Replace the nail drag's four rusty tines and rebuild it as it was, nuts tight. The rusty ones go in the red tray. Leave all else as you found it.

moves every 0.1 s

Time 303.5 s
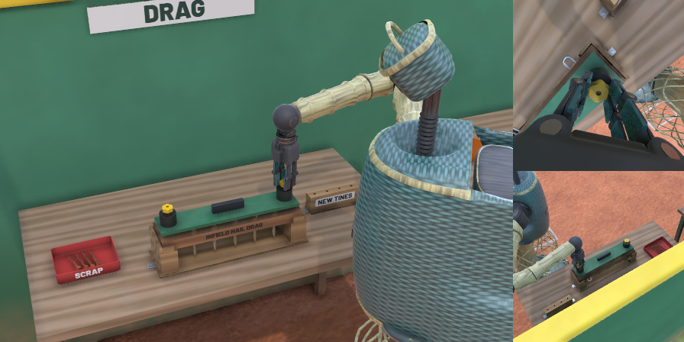C531 R521785717499600500568500426031e625721778

R500499500500549499500
R500499500500549499500
R501499499500549499500
R501499499500550499500
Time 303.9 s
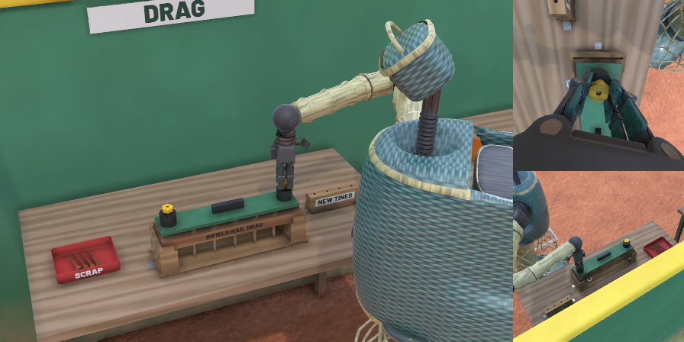C531 R521785717499600500498500400031e625720778

R501499499500550499500
R501499499500549499500e500503501
R500499499500549499500
R500499499500549499500
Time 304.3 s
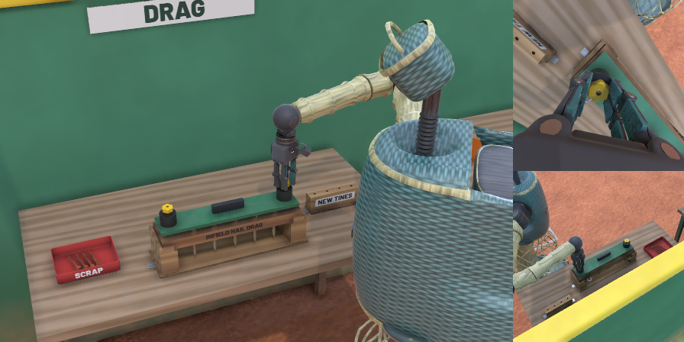C531 R521785717499600500430500428031e625721778

R500499499500550499500
R500499499500550499500
R500499499500549499500
R500499499500549499500
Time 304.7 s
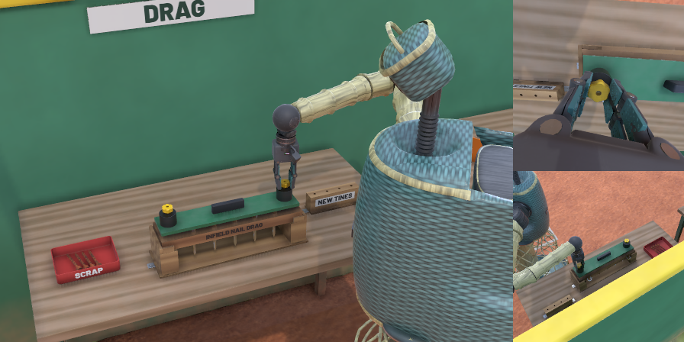C531 R521786717499600500400499496031e625720778

R500499499500549499500
R500499499500547499513
R500499499500516499500
R500499499500475499500e498503501
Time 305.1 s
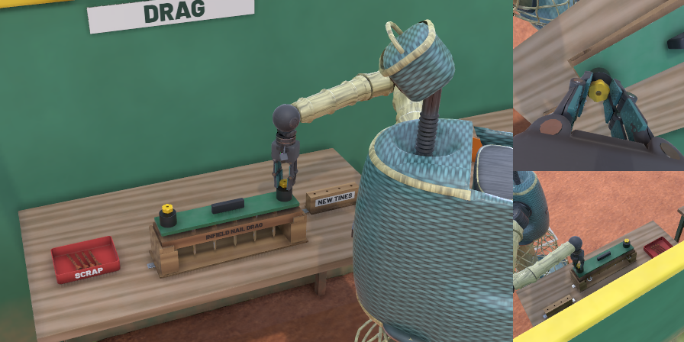C531 R521786717499600501406499534031e625720778

R500499499499455499500
R500499499499451499500
R500499499500451500500
R500499499500450500500
